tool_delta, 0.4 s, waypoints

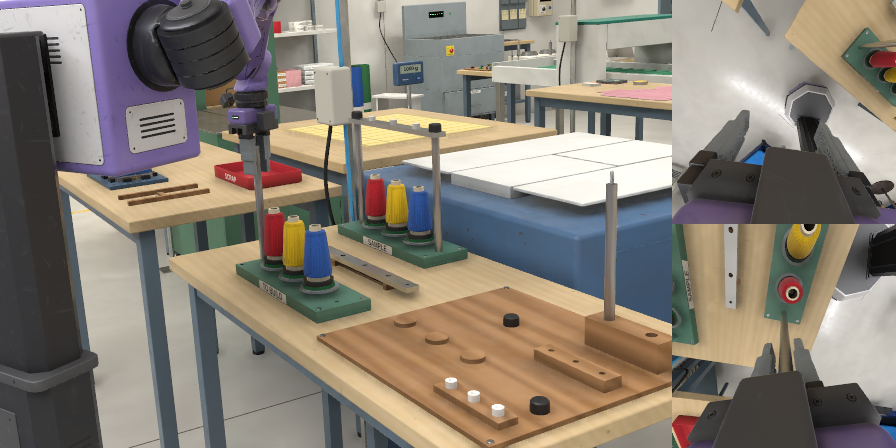R -179 321 1749, 0 100 0, -62 0 -78, 28. L -473 171 1760, 0 100 0, 81 0 -59, 94. Base. Camera 534, -1 25 97, 100 6 0

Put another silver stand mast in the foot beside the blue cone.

R505500415499500491500 L500500500 B500500500
